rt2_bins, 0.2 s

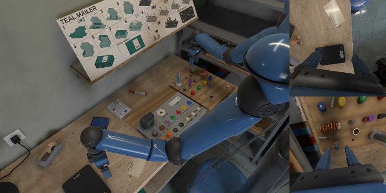R 559 -468 943, 0 1 -100, 17 99 1, 46. L 501 494 1046, 0 0 -100, -86 50 0, 94. Base. Camera 85 670 1880, 44 -52 -73, -80 -59 -7

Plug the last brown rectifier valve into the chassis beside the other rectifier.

0 129 124 126 128 128 128 130 128 128 128 128 128 128 0 128 128 128
